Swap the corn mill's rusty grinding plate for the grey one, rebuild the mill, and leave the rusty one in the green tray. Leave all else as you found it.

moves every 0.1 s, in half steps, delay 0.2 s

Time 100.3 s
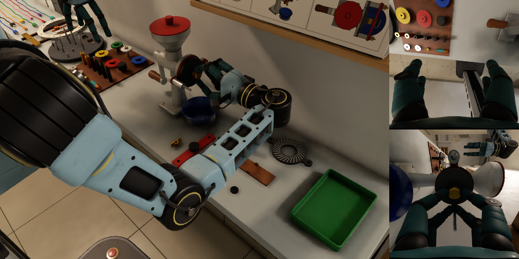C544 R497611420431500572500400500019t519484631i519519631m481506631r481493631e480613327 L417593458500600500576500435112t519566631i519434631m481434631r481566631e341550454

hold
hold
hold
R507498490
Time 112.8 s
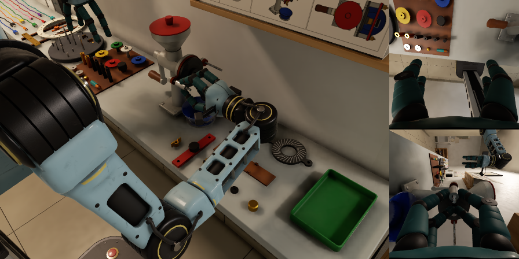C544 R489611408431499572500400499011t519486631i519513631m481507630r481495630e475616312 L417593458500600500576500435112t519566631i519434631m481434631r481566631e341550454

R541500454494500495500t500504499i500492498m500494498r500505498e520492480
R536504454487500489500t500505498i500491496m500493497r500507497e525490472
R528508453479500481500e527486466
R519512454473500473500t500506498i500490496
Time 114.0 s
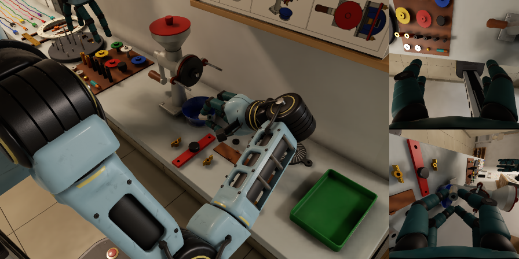C544 R501619386440549564466413535012t519485631i519513631m481507630r481495631e486609294 L417593458500600500576500435112t519566631i519434631m481434631r481566631e341550454

R501520464467500467500e524476478
R501522464465500469500e523476481
R501522464465500469500e524476485
R503522466464500467500
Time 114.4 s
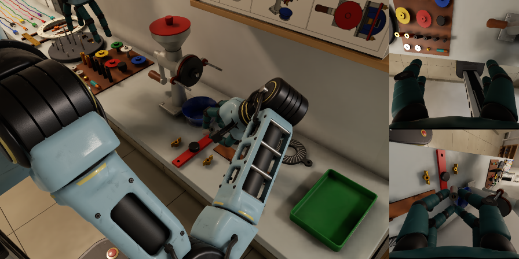C544 R502623381450569553452428550012t519486631i519514631m481507630r481495630e490605289 L417593458500600500576500435112t519566631i519434631m481434631r481566631e341550454

R501522464465498466500
R501524464467498467500
R501524464465500469500
R501526467465500469500
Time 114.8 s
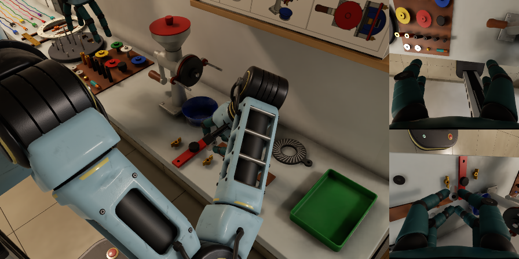C544 R503628373469589533439454564012t519486631i519514631m481507630r481495630e494600287 L417593458500600500576500435112t519566631i519434631m481434631r481566631e341550454

R501528470465500469500
R500532473468500469500e528478512
R499536478474500474500e523484511
R499536486483500483500e513492508
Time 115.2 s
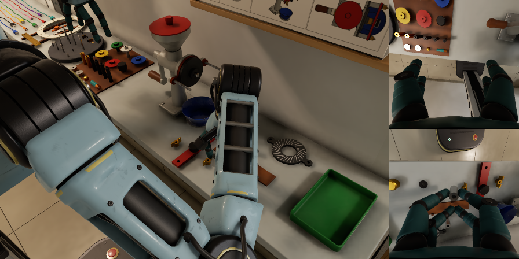C544 R504632368485598516433478571012t519486631i519514631m481507630r481495630e497597287 L417593458500600500576500435112t519566631i519434631m481434631r481566631e341550454

R497526492491500491500
hold
hold
hold
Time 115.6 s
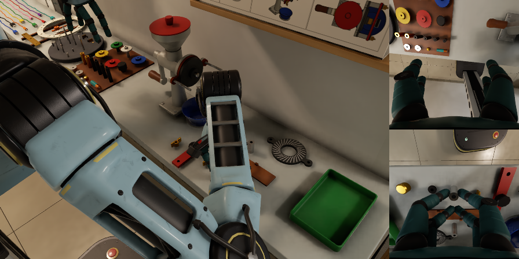C544 R505639364500600501431499572012t519486631i519514631m481507630r481495630e500595288 L417593458500600500576500435112t519566631i519434631m481434631r481566631e341550454

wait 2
R500504500498500501500
R500508500
R500512500
R499510498t500503499i500496499m500497499r500503499
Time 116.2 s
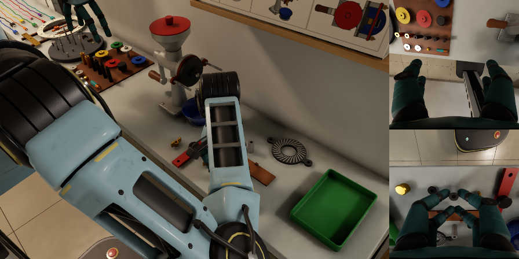C544 R505640364500600500431500572012t519486631i519514631m481507630r481495630e500595288 L417593458500600500576500435112t519566631i519434631m481434631r481566631e341550454

Rt500501500i500498500m500499500r500501500
Rt500499500i500501500m500501500r500499500
R499500498t500497500i500503500m500503500r500497500
Rt500495500i500505500m500505500r500495500
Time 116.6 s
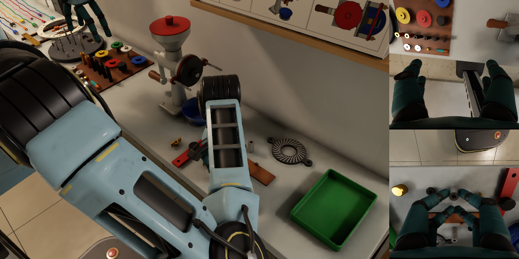C544 R505642364500600500431500572013t519486631i519514631m481508631r481494631e500596288 L417593458500600500576500435112t519566631i519434631m481434631r481566631e341550454

Rt500491500i500509499m500512500r500486500
Rt500496500i500505499
Ri500503500
Rm500504500r500495500
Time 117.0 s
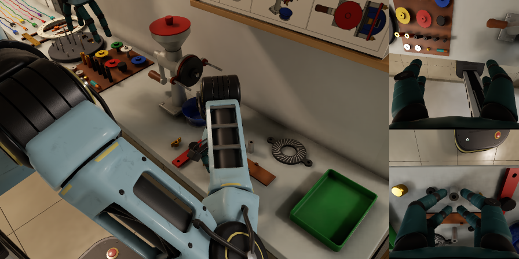C544 R505642364500600500431500572022t519480631i519519631m481513631r481489631e500596288 L417593458500600500576500435112t519566631i519434631m481434631r481566631e341550454

hold
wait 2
R499486498
R499470498t500494500i500505500m500507500r500494500
R501456502505500504500t500482500i500517500m500518500r500482500
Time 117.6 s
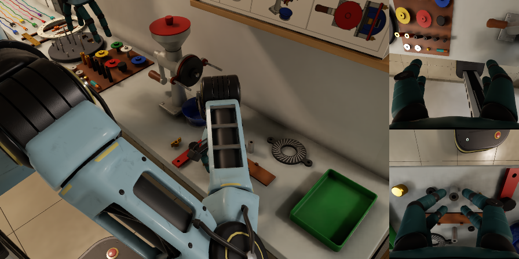C544 R505642364500600500431500572027t519479631i519522631m481521631r481479631e500596288 L417593458500600500576500435112t519566631i519434631m481434631r481566631e341550454

R500450507513500511500t500481500i500519500m500520500r500480500e515480494
R502452520524500522500e517472486
R503454535535500534500r500492500e509480486
R505460548543500543500
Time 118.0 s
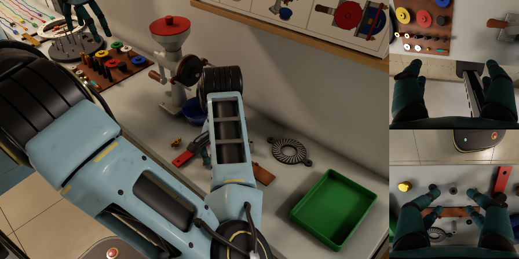C544 R505636365497600503431496572053t519464631i519534632m481534631r481466631e501594288 L417593458500600500576500435112t519566631i519434631m481434631r481566631e341550454

R504464554547500545500t500499500
R505466555549500544500
R504468556549502544500
R502470558549502544500
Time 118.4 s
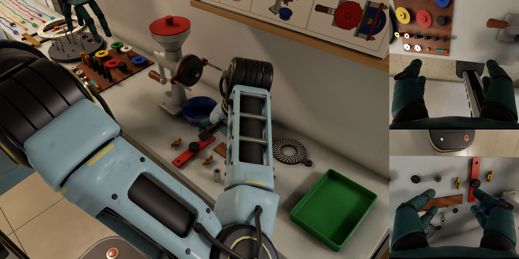C544 R505628373475594525435465568066t519459631i519541631m481541631r481459631e502593286 L417593458500600500576500435112t519566631i519434631m481434631r481566631e341550454

R502470558549502544500
R502470558549500544500
R502472558549500544500
R500472559549502544500e470544558
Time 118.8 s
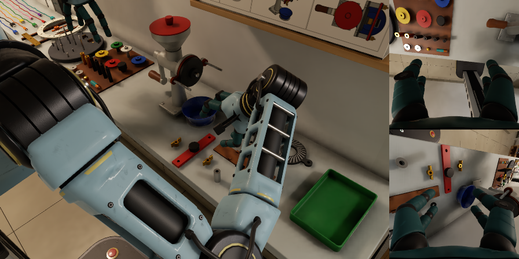C544 R505622384452572549450431553067t519458631i519541631m481542631r481458631e498599290 L417593458500600500576500435112t519566631i519434631m481434631r481566631e341550454

R499472560547502545500e468542565
R497474561547502545500
R494476563546502543500
R482480564541502537500
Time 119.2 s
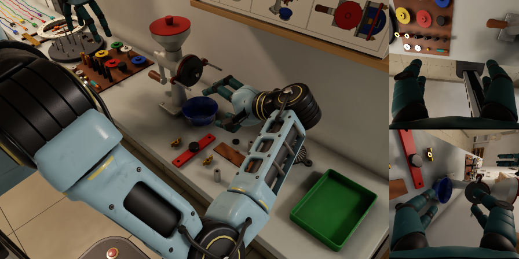C544 R505617394438544565470410532067t519458631i519541631m481542631r481458631e493606299 L417593458500600500576500435112t519566631i519434631m481434631r481566631e341550454

R468486565534502530500
R456492562520500518500
R451496555509500509500
R457498546
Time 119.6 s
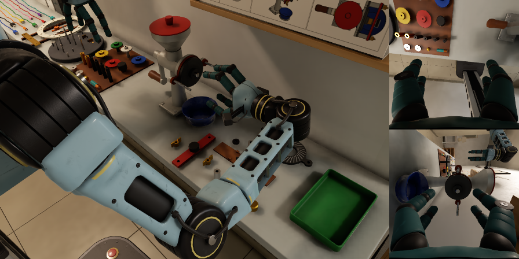C544 R502612407431505572496400504067t519458631i519541631m481542631r481458631e488611311 L417593458500600500576500435112t519566631i519434631m481434631r481566631e341550454

R466498535
R480500520
R489500508
hold
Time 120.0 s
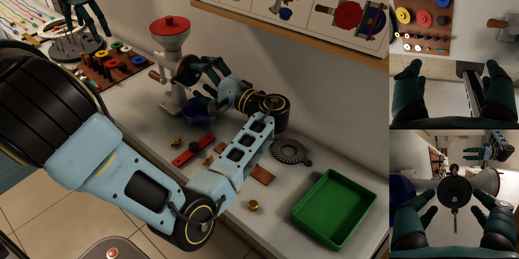C544 R495612415430500572500400500067t519458631i519541631m481542631r481458631e485612317 L417593458500600500576500435112t519566631i519434631m481434631r481566631e341550454

hold
hold
R496498501e492504506
R491498504502502499500e490504507
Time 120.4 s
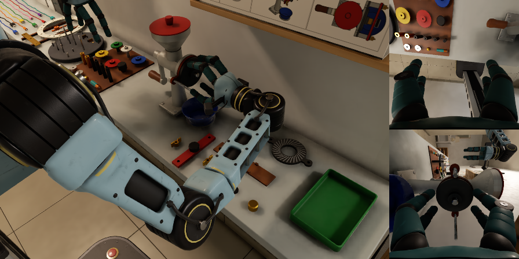C544 R493612417431500572500400500067t519458631i519541631m481542631r481458631e484612317 L417593458500600500576500435112t519566631i519434631m481434631r481566631e341550454

R489496508
R489498508
hold
R496498501
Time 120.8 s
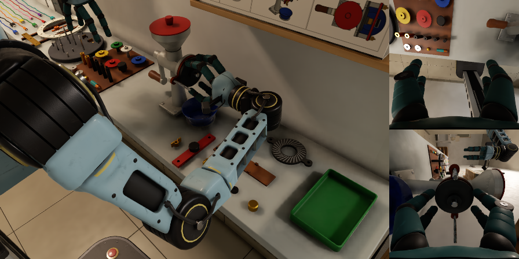C544 R492612418431500573500400500067t519458631i519541631m481542631r481458631e483613318 L417593458500600500576500435112t519566631i519434631m481434631r481566631e341550454

hold
Rt500505500i500495500m500495500r500505500
hold
Rm500495500
Rt500498500i500495500m500495500r500498500
